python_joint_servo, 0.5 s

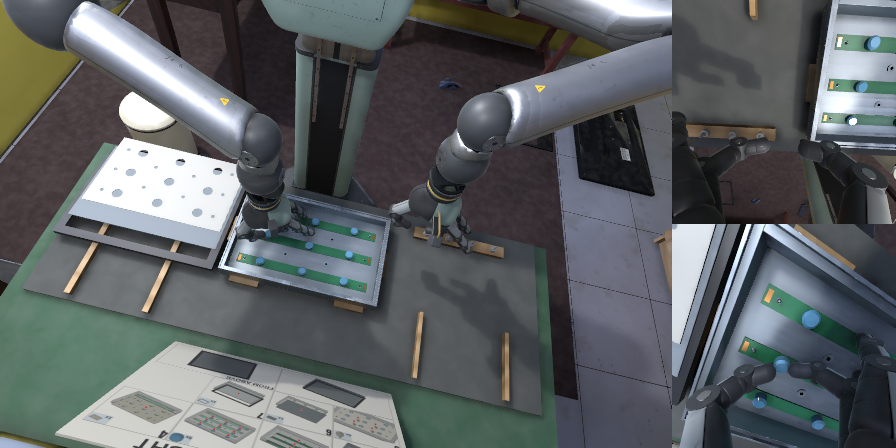R joints 93 13 -114 102 -66 -2 55, 452 -27 867, -1 1 -100, -54 84 1, 11, tips 0 -17 129, 23 84 142, 0 12 131, -23 87 141. L joints 110 57 -122 130 -72 -2 -111, 397 272 944, 1 0 -100, -2 -100 0, 28, tips 0 24 129, 23 -102 129, 0 -22 131, -23 -101 131. Torso joints 770. Base. Camera 791 114 1608, -48 -1 -88, -21 97 11
right.servo_j([1.623, 0.228, -1.992, 1.777, -1.149, -0.027, 0.956])
right.gripper.move(0.011)
right.move_thumb(0.000, -0.017, 0.129)
right.move_index(0.023, 0.084, 0.142)
right.move_middle(0.000, 0.012, 0.131)
right.move_ring(-0.023, 0.087, 0.141)
left.servo_j([1.922, 0.988, -2.128, 2.271, -1.251, -0.028, -1.936])
left.gripper.move(0.028)
left.move_thumb(0.000, 0.024, 0.129)
left.move_index(0.023, -0.102, 0.129)
left.move_middle(0.000, -0.022, 0.131)
left.move_ring(-0.023, -0.101, 0.131)
torso.move(0.770)
base.move(0.000, 0.000, 0.000)

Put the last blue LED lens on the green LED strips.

right.servo_j([1.622, 0.223, -1.995, 1.778, -1.152, -0.034, 0.961])
right.gripper.move(0.014)
right.move_thumb(0.000, -0.018, 0.129)
right.move_index(0.023, 0.084, 0.143)
right.move_middle(0.000, 0.013, 0.131)
right.move_ring(-0.023, 0.086, 0.142)
left.move_ring(-0.023, -0.104, 0.128)
